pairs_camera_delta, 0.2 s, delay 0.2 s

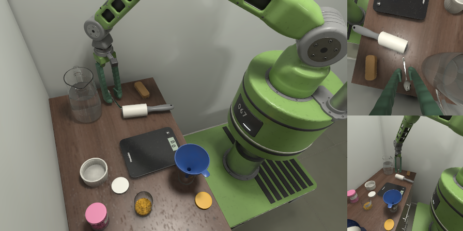R -265 -88 1065, -3 68 73, -74 48 -48, 25. Camera 836, 11 -62 -78

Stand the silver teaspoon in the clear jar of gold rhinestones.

position x=-1 y=+7 z=+9 rotation rx=+0.1 ry=-0.1 rz=+0.1
